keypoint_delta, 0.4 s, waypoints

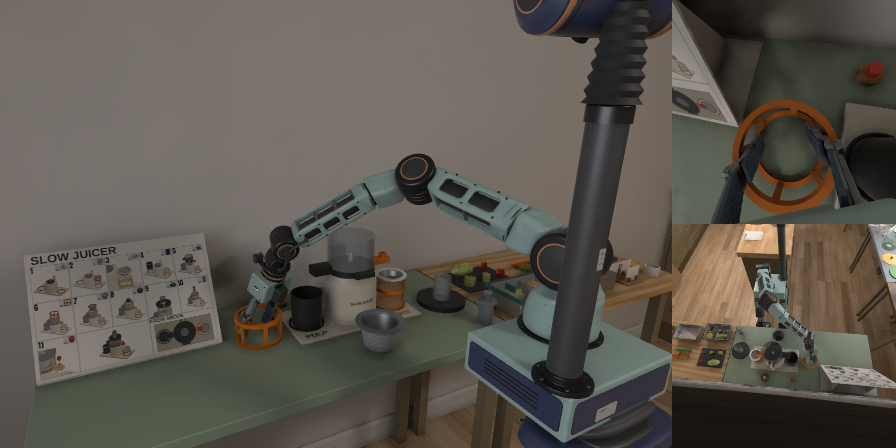R -212 623 1117, -33 91 25, 61 0 79, 71. Base. Camera 1401, 0 29 96, 100 -1 0

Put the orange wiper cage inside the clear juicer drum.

R500499500495501494505501507 B500500500
